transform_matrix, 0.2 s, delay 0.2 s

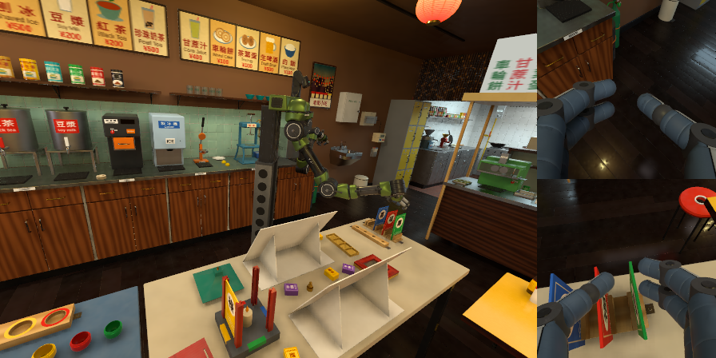R 737 -174 222, 64 43 -64, 60 -80 6, 22, tips 0 -20 146, 12 19 147, -12 19 147. L 264 684 411, 9 82 -56, 99 -10 0, 20, tips 0 19 145, 12 -18 147, -12 -18 146. Base. Camera 198 -1524 722, -18 93 -31, 97 22 7
right matrix: 0.484 0.596 0.641 0.737 0.421 -0.801 0.427 -0.174 0.767 0.063 -0.638 0.222; gripper: 0.022; thumb: 0.000 -0.020 0.146; index: 0.012 0.019 0.147; middle: -0.012 0.019 0.147
left matrix: 0.053 0.995 0.087 0.264 0.558 -0.102 0.823 0.684 0.828 0.005 -0.561 0.411; gripper: 0.020; thumb: 0.000 0.019 0.145; index: 0.012 -0.018 0.147; middle: -0.012 -0.018 0.146
base: 0.000 0.000 0.000

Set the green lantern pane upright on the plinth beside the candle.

right matrix: 0.486 0.607 0.629 0.739 0.427 -0.793 0.434 -0.189 0.762 0.058 -0.644 0.206
left matrix: 0.054 0.995 0.087 0.264 0.559 -0.102 0.823 0.684 0.828 0.004 -0.561 0.411; thumb: 0.000 0.019 0.146; middle: -0.012 -0.018 0.147
